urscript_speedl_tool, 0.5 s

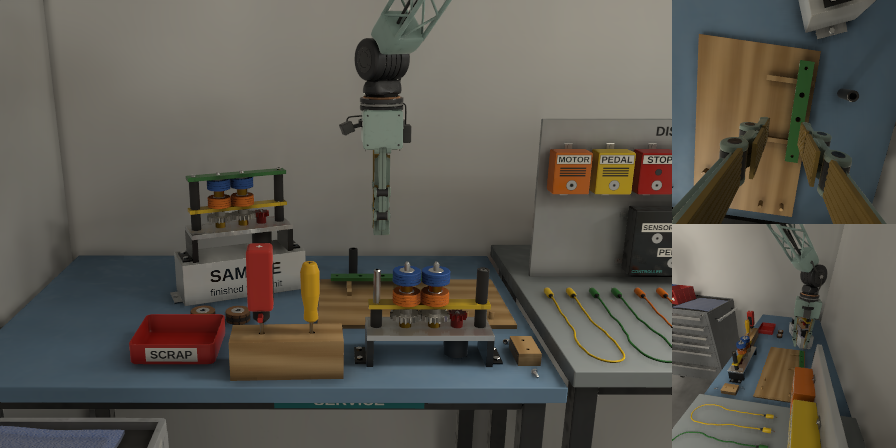R 96 429 1455, 1 100 -3, 0 3 100, 41. Camera 563, 0 29 96, 100 0 0

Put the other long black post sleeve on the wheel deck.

speedl(in_tool([0.092, 0.177, 0.073, 0.00, 0.00, 0.00]), a=5)
rq_move(195)
